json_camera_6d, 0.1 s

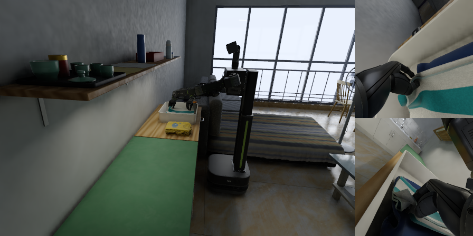R 136 -92 2113, -11 98 16, -39 10 -92, 4, tips 13 26 105, 18 43 106, 3 43 107, -10 36 101, -23 39 92. L -50 -107 2144, -14 97 22, 32 25 -91, 0, tips 17 -43 101, 17 -61 105, 2 -48 109, -11 -46 102, -24 -70 92. Base. Camera 1500, 2 -94 -35
{"right": {"position": [0.136, -0.092, 2.113], "rotation": [0.914, 0.162, -0.371, -0.390, 0.103, -0.915], "gripper": 0.004, "thumb": [0.013, 0.026, 0.105], "index": [0.018, 0.043, 0.106], "middle": [0.003, 0.043, 0.107], "ring": [-0.010, 0.036, 0.101], "little": [-0.023, 0.039, 0.092]}, "left": {"position": [-0.050, -0.107, 2.144], "rotation": [0.935, 0.056, 0.349, 0.325, 0.253, -0.911], "gripper": 0.000, "thumb": [0.017, -0.043, 0.101], "index": [0.017, -0.061, 0.105], "middle": [0.002, -0.048, 0.109], "ring": [-0.011, -0.046, 0.102], "little": [-0.024, -0.070, 0.092]}, "base": [0.000, 0.000, 0.000]}

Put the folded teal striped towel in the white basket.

{"right": {"position": [0.137, -0.093, 2.114], "rotation": [0.914, 0.161, -0.372, -0.391, 0.105, -0.914], "gripper": 0.000, "thumb": [0.018, 0.068, 0.082], "index": [0.015, 0.022, 0.094], "middle": [0.004, 0.030, 0.099], "ring": [-0.010, 0.038, 0.101], "little": [-0.025, 0.044, 0.093]}, "left": {"position": [-0.051, -0.107, 2.145], "rotation": [0.935, 0.057, 0.351, 0.327, 0.252, -0.911], "gripper": 0.000, "thumb": [0.018, -0.067, 0.083], "index": [0.017, -0.048, 0.102], "middle": [0.004, -0.031, 0.099], "ring": [-0.011, -0.049, 0.102], "little": [-0.023, -0.070, 0.092]}, "base": [0.000, 0.000, 0.000]}
